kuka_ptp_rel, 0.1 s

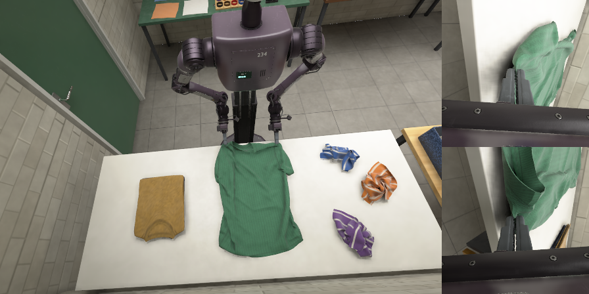R joints -23 29 -81 78 74 -7 -49, 161 -149 835, 82 -1 -57, 57 0 82, 2. L joints -35 29 -57 85 57 4 123, 189 174 835, 82 0 -57, 57 -1 82, 2. Torso joints 943. Base. Camera 790 -112 2014, -45 -5 -89, 6 99 -9

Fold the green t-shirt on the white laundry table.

R: PTP_REL {A1 -1.24, A2 -0.59, A3 1.98, A4 -1.87, A5 -0.19, A6 2.94, A7 1.14}
R: GRIP(0.1)
L: PTP_REL {A1 0.11, A2 -0.72, A3 0.21, A4 -2.04, A5 0.66, A6 2.15, A7 1.30}
L: GRIP(1.0)
